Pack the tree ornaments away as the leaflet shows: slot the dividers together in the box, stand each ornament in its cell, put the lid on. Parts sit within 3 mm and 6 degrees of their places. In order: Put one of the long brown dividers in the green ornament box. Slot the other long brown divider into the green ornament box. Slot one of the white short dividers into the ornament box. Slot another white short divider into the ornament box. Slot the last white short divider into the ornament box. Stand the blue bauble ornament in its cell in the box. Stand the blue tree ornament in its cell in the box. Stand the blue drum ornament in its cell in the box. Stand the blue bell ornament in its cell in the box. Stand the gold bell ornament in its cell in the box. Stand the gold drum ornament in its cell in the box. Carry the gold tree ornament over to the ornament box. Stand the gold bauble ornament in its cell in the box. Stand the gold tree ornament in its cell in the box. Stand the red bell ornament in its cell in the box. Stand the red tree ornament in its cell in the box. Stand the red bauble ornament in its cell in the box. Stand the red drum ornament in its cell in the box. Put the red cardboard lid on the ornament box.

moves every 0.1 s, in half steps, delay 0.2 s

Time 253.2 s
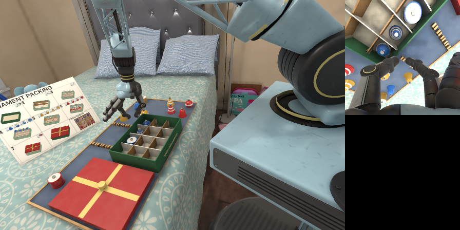C533 R436613441488599496406488469015t500479675i530624658m500518678r470625657e473464364

R486500599502498496500
R486500597502498496500
R486500597502496498500
R488500599502496498500
R486502599502498496500
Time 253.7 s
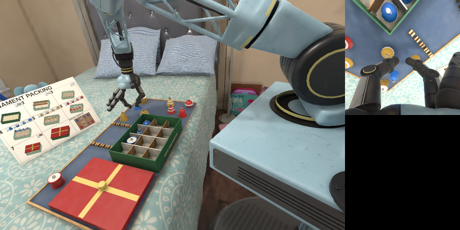C533 R432613468493600497406493466015t500479675i530624658m500518678r470625657e469478379

R484506597502498496500
R486510593502496498500
R491516575
R494522552502498500500e509540543
R495516526e505522523
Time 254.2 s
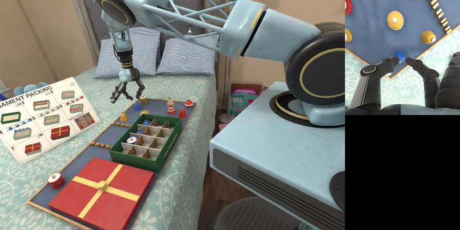C533 R429615494497600498407496463015t500479675i530624658m500518678r470625657e468495397

R499504508502500500500e501506508
hold
hold
R498518500t500498500m500503500
R498534500t500496500m500505500
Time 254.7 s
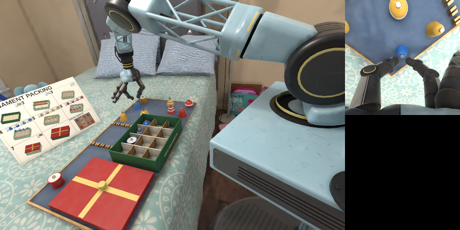C533 R428617499497600499408497462015t500479675i530624658m500518678r470625657e470501403

R498538500
R500530500
R500518500
hold
hold
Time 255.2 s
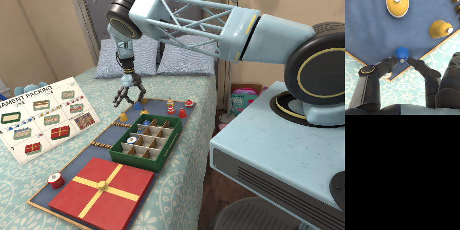C533 R428625499497600499408497462023t500476676i530624658m500522678r470625657e469505404

hold
Rt500501500m500498500
Rt500504500m500495500
hold
Rt500504500m500495500
Rt500504500m500495500
Rt500504500m500495500
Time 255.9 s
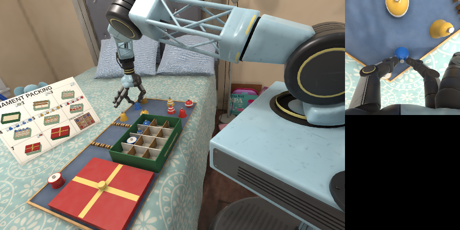C533 R428625499497600499408497462016t500479675i530624658m500518678r470625657e469506404

Rt500504500m500499500
Rt500502499i500500499m500495498r500499501
Rt500503499i500497502m500493497r500494505
Rt500503498i500496503r500493506
R500500500t500504499i500498502m500493498r500492506
Rr500492506
